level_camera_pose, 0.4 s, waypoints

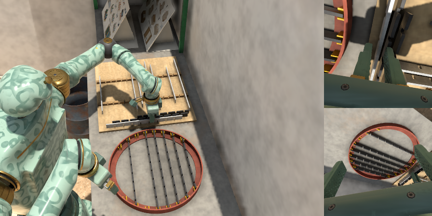R -158 865 501, 14 96 24, -80 -3 60, 110. L -12 1127 976, 1 100 1, -18 -1 98, 20. Base. Camera 1176, 2 74 68, 100 -3 0
R460716375514596524420497560110 L497782494501600501482499598020 B500500500

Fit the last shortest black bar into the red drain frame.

L490783492500600500482500598020
